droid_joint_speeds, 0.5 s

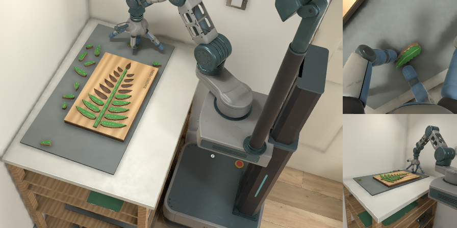R joints 36 -12 36 99 0 44 63, 569 -263 35, 0 0 -100, 5 -100 0, 22, tips 0 -20 158, 124 0 139, 0 20 158, -124 0 138. Torso joints 595. Base. Camera 91 1109 1491, 11 -58 -81, -95 -29 8

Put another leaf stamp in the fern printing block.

[0.10, -0.13, 0.04, -0.02, 0.00, -0.02, 0.04, 0.88, 0.000, 0.007, 0.000, 0.000, 0.000, 0.000, 0.000, -0.007, 0.001, 0.000, 0.000, 0.000, 0.001, 0.000, 0.000, 0.000]
